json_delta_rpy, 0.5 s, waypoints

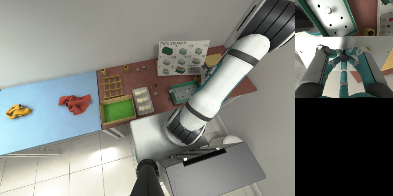R 354 -411 207, 0 0 -100, 12 -99 0, 19, tips 0 -20 146, 20 -6 146, 10 15 146, -9 12 146, -15 -4 146. Base. Camera 1 167 936, 41 -11 -90, -27 -96 0

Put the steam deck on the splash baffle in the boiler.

{"arm": {"position": {"x": 7.5, "y": 61.7, "z": -1.0}, "rotation": {"roll": 0.0, "pitch": 0.1, "yaw": -29.9}, "grip": 0.03, "thumb": {"thumb_x": 0.0, "thumb_y": 21.8, "thumb_z": -13.8}, "index": {"index_x": -31.0, "index_y": 7.0, "index_z": -21.0}, "middle": {"middle_x": -19.0, "middle_y": -26.7, "middle_z": -22.9}, "ring": {"ring_x": 18.7, "ring_y": -24.2, "ring_z": -23.0}, "little": {"little_x": 31.0, "little_y": 8.0, "little_z": -23.0}}, "base": {"forward": 0.1, "left": 0.0, "turn_left": 0.0}}
